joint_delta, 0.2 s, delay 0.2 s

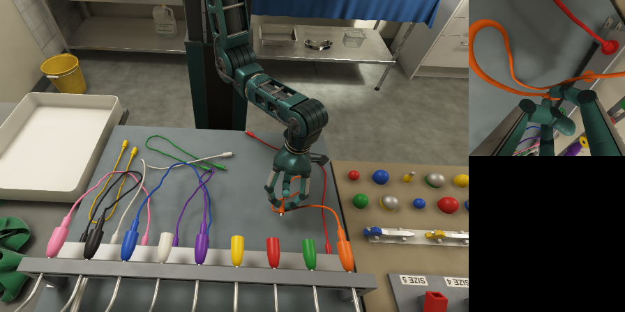R joints -35 13 89 4 -106 47, 456 197 921, 55 -12 -82, 81 -16 57, 21, tips 0 29 106, 12 7 149, -11 7 149. Torso joints 824. Base. Camera 780 67 1526, -61 0 -79, -3 100 3

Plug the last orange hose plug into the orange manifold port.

R539629276493577342496t500500500i479488484m521488484 B500500500
